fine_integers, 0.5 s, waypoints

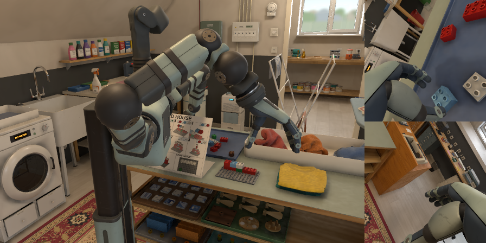R 435 -355 442, 0 0 -100, 100 0 0, 81, tips 13 -10 103, 18 89 104, 3 90 105, -11 90 102. L 94 642 52, -1 -1 -100, 70 -72 0, 44, tips 13 -11 104, 20 -68 106, 5 -67 105, -8 -34 55. Base. Camera 311 -975 701, -12 94 -31, 99 12 -2
43512,-35519,44179,-22208,-22216,39,8060,1255,-1036,10329,1775,8899,10427,331,8962,10528,-1055,8989,10218,9436,64244,5233,29094,11833,-220,4432,1259,-1059,10438,2029,-6755,10555,530,-6747,10509,-814,-3364,5530,0,0,0

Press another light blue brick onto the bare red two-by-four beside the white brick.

43512,-35536,44172,-22200,-22208,41,8060,1251,-1032,10330,1776,8897,10428,329,8961,10529,-1056,8988,10219,9347,64094,4100,29094,11832,-220,4454,1298,-1017,10435,2034,-6761,10553,527,-6804,10504,-815,-3357,5532,-14,3,-1
